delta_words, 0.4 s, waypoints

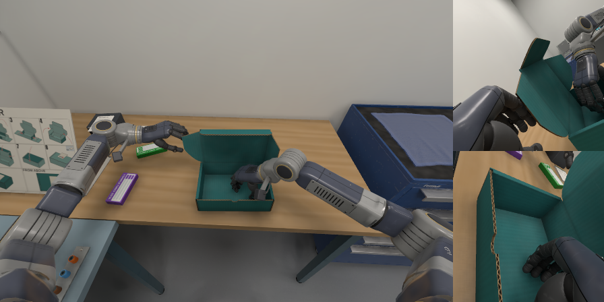R 62 570 373, 0 100 0, -82 0 58, 42, tips 15 18 124, 21 74 125, 4 76 125, -13 76 121, -28 78 110. L -151 450 483, 65 75 13, -73 66 -15, 23, tips 15 -28 125, 21 -66 126, 4 -66 126, -12 -66 122, -28 -69 109. Base. Camera 587, 0 70 71, 100 0 0

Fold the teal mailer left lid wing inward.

R right 2 down 15 near 1 tipaway 0 open 1t500501500i500505501m500501501r500500500l500500500 L left 2 down 2 near 19 tipright 1 open 19t500509500i500490500m500491500r500490500l500491500 B500500500
